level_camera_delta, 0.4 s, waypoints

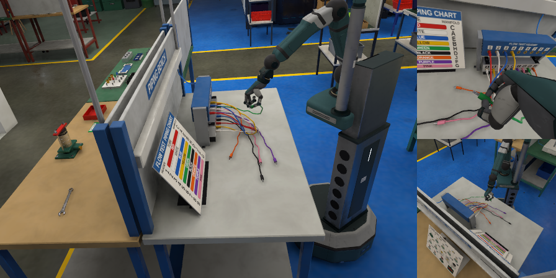R 161 744 1358, 2 86 -51, -78 33 53, 1, tips 18 36 106, 18 58 108, 7 45 63. Base. Camera 964, -5 55 83, 100 9 0

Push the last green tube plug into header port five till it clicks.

R436503590489551480499t502519488i504483488m500499500 B500500500
